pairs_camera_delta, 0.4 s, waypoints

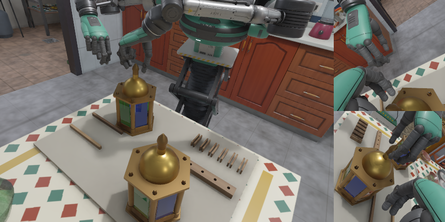R -231 -187 706, -13 82 56, 59 52 -62, 30, tips 15 24 124, 24 69 125, 7 69 125, -10 41 65, -21 39 59. L -97 -141 630, -11 79 61, 90 34 -28, 42, tips 14 -19 124, 24 -76 125, 6 -76 125, -10 -41 59, -22 -40 54. Base. Camera 515, 10 -80 -60

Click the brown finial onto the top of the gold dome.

R: position x=+0 y=+0 z=+0 grip=+1 thumb thumb_x=+0 thumb_y=+0 thumb_z=+0 index index_x=+0 index_y=+0 index_z=+0 middle middle_x=+0 middle_y=+0 middle_z=+0 ring ring_x=+0 ring_y=+0 ring_z=-1 little little_x=+0 little_y=+0 little_z=+0 | L: position x=+1 y=-4 z=-2 rotation rx=-0.4 ry=-0.5 rz=+0.3 grip=+4 thumb thumb_x=+0 thumb_y=+3 thumb_z=+0 index index_x=+0 index_y=-2 index_z=+0 middle middle_x=+0 middle_y=-2 middle_z=+0 ring ring_x=+0 ring_y=+1 ring_z=+5 little little_x=+1 little_y=+1 little_z=+5 | base forward=+0 left=+0 turn_left=+0.0
